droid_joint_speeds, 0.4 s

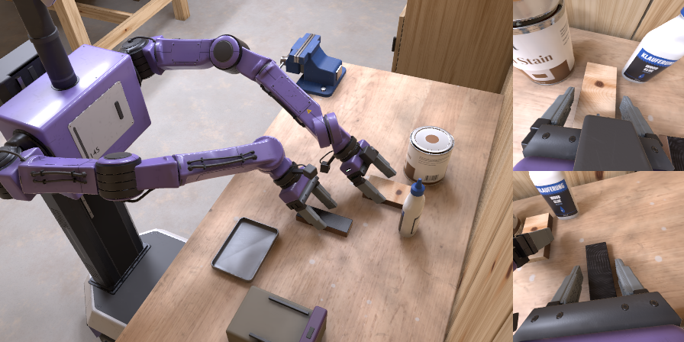R joints 100 -9 62 49 56 62 56, 720 65 33, 71 -1 -71, -1 -100 0, 60. L joints 104 14 41 47 -74 -29 52, 822 214 31, 76 0 -65, 0 -100 0, 86. Torso joints 685. Camera 965 -623 949, -37 59 -72, 89 45 -8

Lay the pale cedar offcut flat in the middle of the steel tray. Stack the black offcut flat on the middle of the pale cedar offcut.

[-0.03, -0.02, -0.01, -0.03, -0.01, -0.02, 0.01, 0.36, -0.04, -0.02, -0.01, -0.05, 0.01, 0.02, -0.02, 0.09, 0.000]
